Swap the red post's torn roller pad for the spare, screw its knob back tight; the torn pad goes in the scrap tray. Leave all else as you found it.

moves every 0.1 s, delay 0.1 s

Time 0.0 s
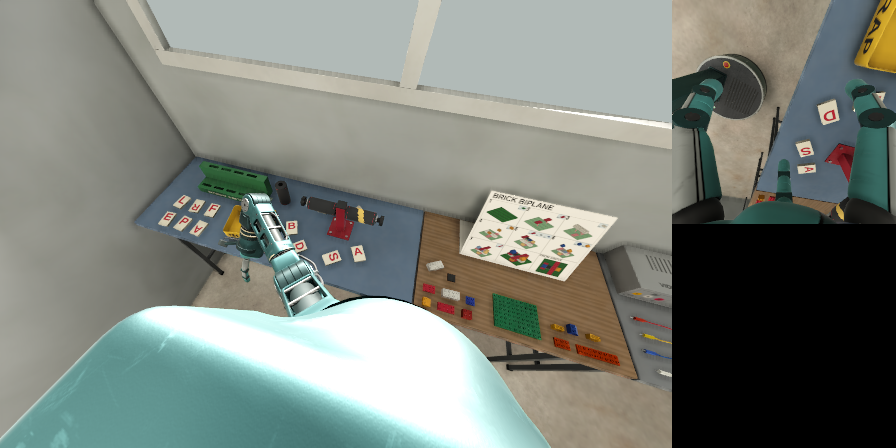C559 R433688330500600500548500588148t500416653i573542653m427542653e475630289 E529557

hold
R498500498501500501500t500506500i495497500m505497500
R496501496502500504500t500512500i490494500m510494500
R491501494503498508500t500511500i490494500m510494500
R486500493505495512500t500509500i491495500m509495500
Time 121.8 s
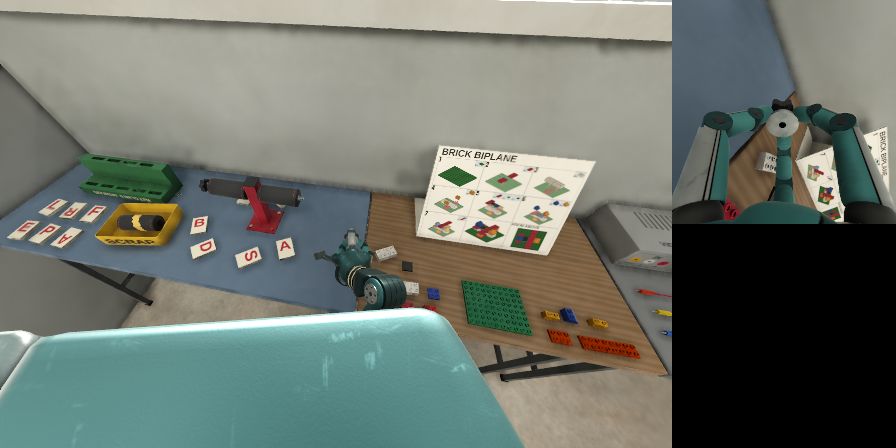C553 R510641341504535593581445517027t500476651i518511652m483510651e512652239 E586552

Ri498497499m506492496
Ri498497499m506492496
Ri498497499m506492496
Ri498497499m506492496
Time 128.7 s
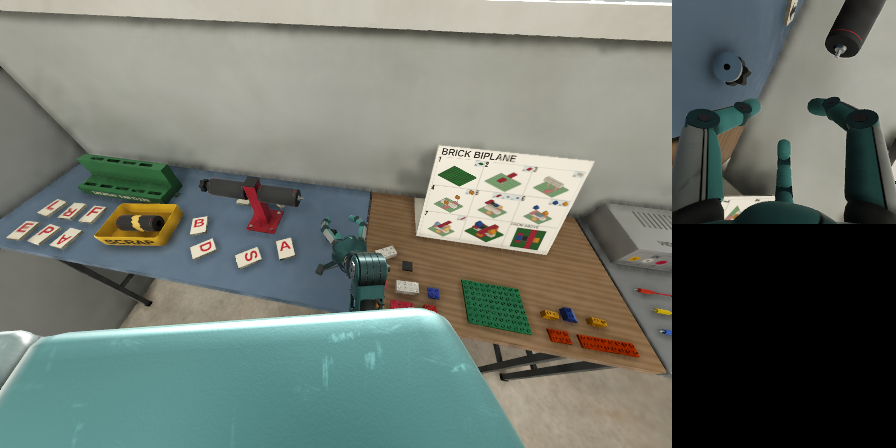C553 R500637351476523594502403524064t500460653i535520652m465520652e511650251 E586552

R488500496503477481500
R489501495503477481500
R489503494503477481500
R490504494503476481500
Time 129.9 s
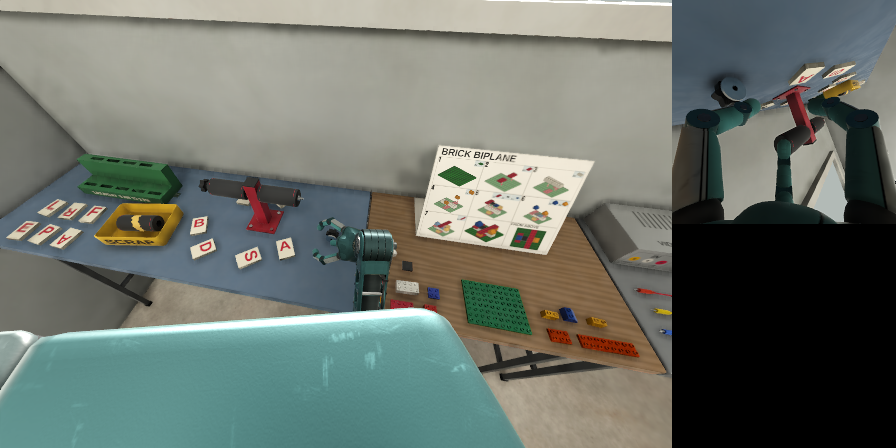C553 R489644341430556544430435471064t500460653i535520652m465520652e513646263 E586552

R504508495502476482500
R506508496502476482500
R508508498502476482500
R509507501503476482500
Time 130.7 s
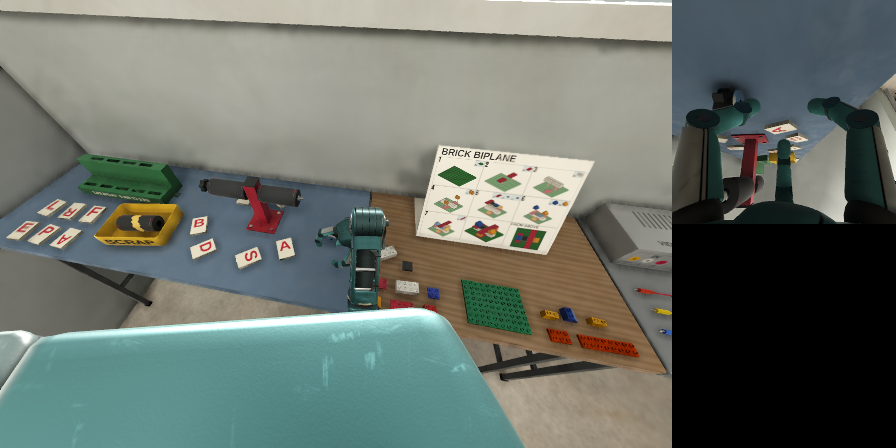C553 R495651340451587505444473421064t500460653i535520652m465520652e512640274 E586552

R507499522504477481500
R504497527505479481500
R498495532506483483500
R492494533506487487500
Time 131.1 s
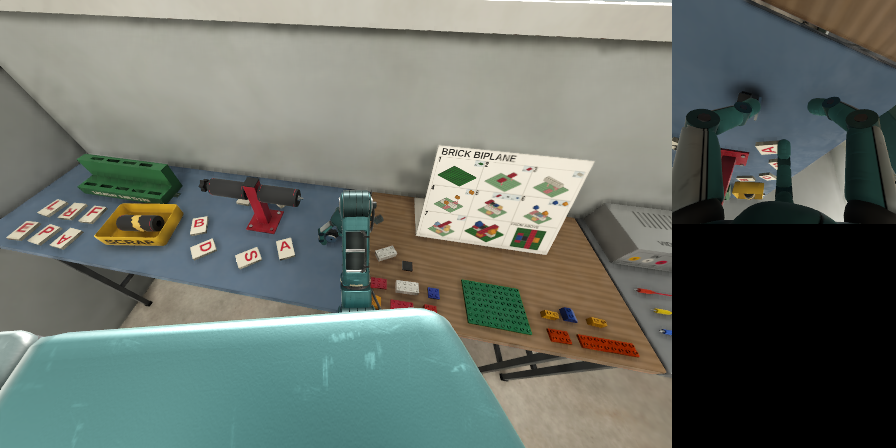C553 R499651350479598497470491405064t500460653i535520652m465520652e507633284 E586552

R490494527505492492500
R492496517504496496500
R496498507
R499499502
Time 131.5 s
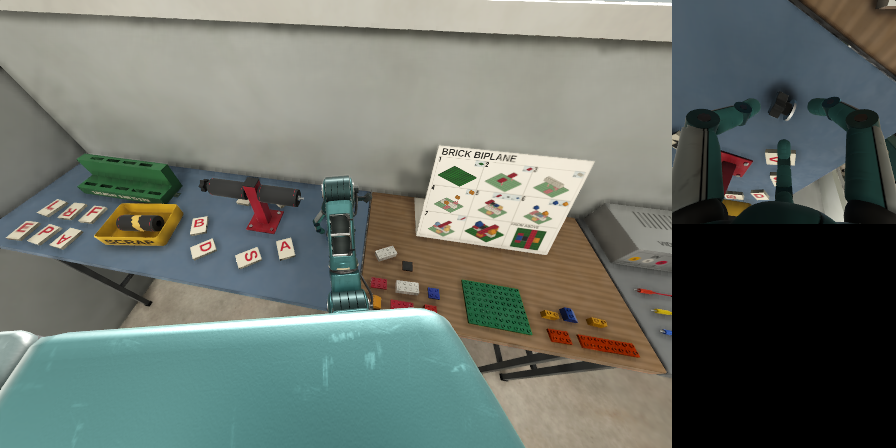C553 R496649359490599501480499402064t500460653i535520652m465520652e504630288 E586552

hold
hold
hold
R499506500
R498512501
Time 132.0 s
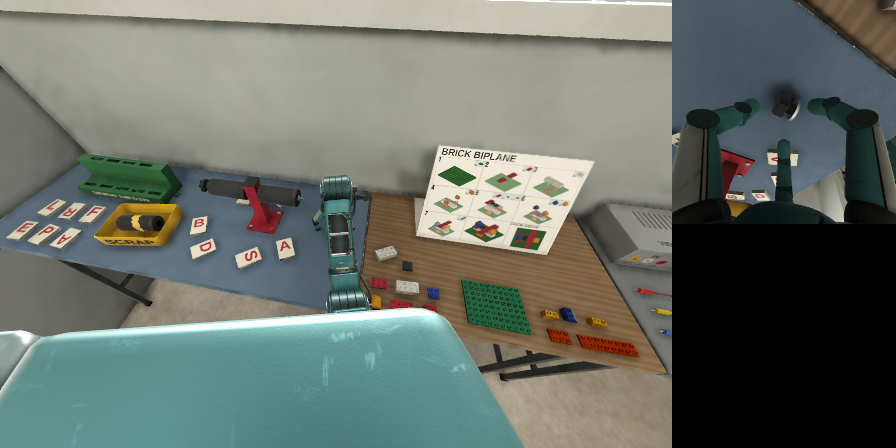C553 R496649360490599502480500402064t500460653i535520652m465520652e504630288 E586552

R497520501
R497523501t500503500i498499500m502499500
R498522500t500509500i493496500m507496500
R498516500t500512500i490494500m510494500
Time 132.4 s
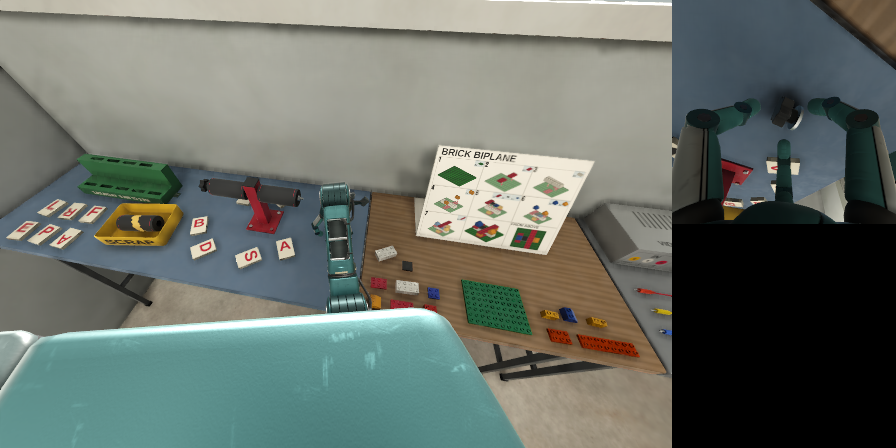C553 R495656360490599502480500402064t500460653i535520652m465520652e504632285 E586552

R499509500t500512500i490494500m510494500
Rt500513500i490494500m510494500
Rt500513500i490494500m510494500
Rt500506500i497499500m503498500
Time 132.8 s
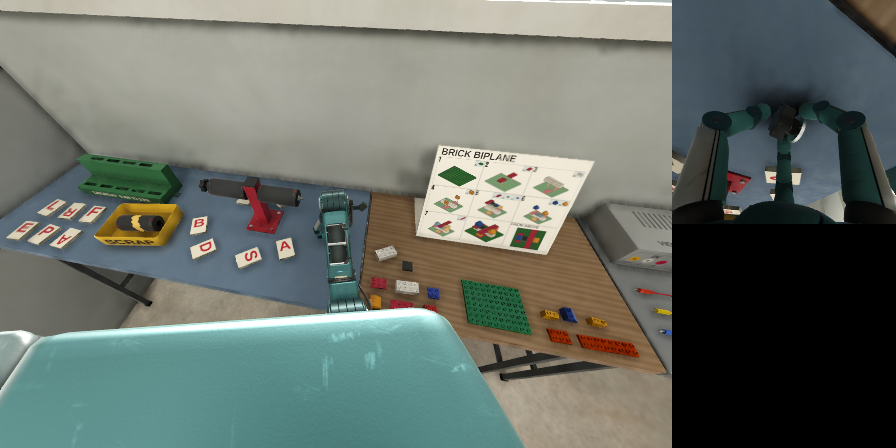C553 R494661360490599502480500402038t500475653i525514653m476514653e504633284 E586552

Rt500505497i489494495m511494495
Rt500515490i474485484m526485484
Rt500526482i462478471m538478471
Rt500524483
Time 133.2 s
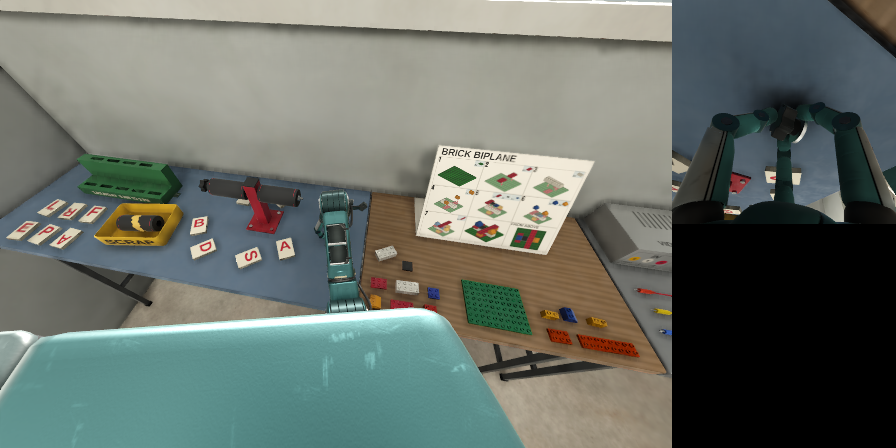C553 R494661360490599502480500402022t500484650i518511651m482510651e504633284 E586552

Rt500527483i467481475m533481475
Rm532481476
Ri468481476
Ri468481475
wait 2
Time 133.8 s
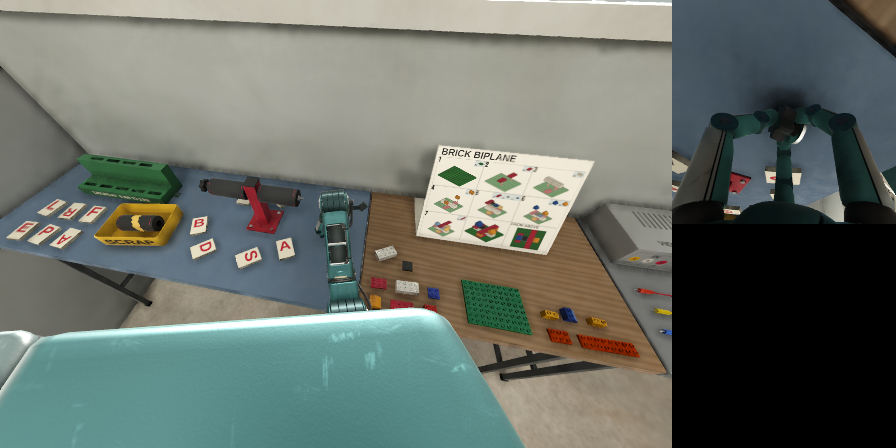C553 R494661360490599502480500402019t500484649i516509650m484509650e504633284 E586552

Ri469480475m531480475
Ri469480475m531480475
Ri469480475m531480475
Ri469480475m531480475
R500499500i469480475m531480475
R500494500i469479475m531480475
R500488500t500527483i469479475m530479475
R500483500501502501500i470479475m530479475
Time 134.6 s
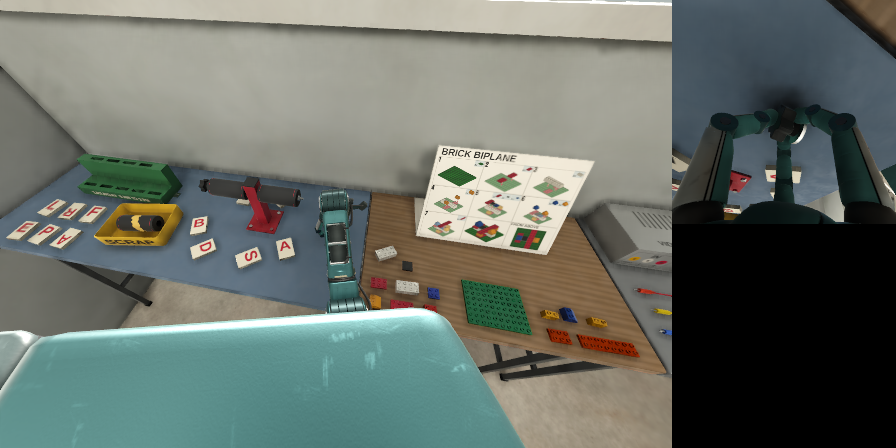C553 R494659360490599502480500402018t500484649i516509650m484509650e504633284 E586552

R500481500502503502500i470479475m530479475
R501481499506507504500i470479475m530479475
R501483500510511507500i470479475m530479475
R501484500513516510500i470478475m530478475
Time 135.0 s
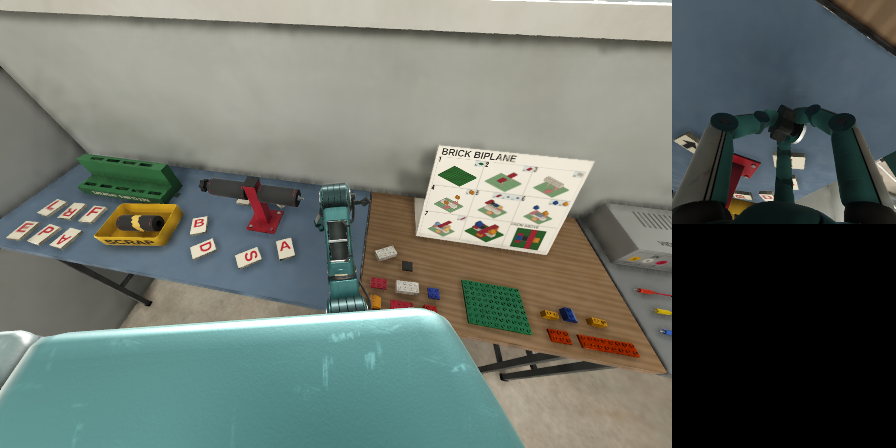C553 R494651361485598512470507405018t500484649i516509650m484509650e504633284 E586552

R500482502516518511500i470478476m530478475
R499483502518520512500i470478476m530478476
R498484502518520513500i471478475m529478475
R497486503518520513500t500528482i471478475m529478475
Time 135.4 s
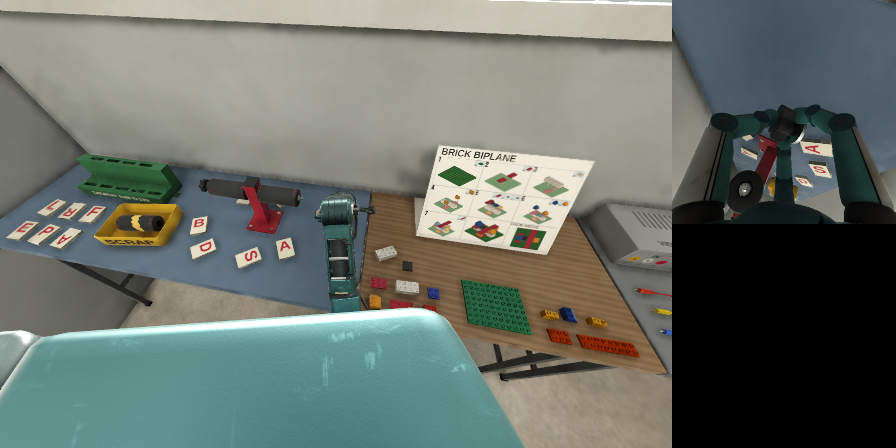C553 R494644362476590537447520418018t500484649i516509650m485509650e504638278 E586552

R496487504518520512500i471478475m529478475
R495488504518520512500i471478475m529478475
R494488503517520513500t500527483i471478475m529478475
R492489504517520514500i471478475m529478475
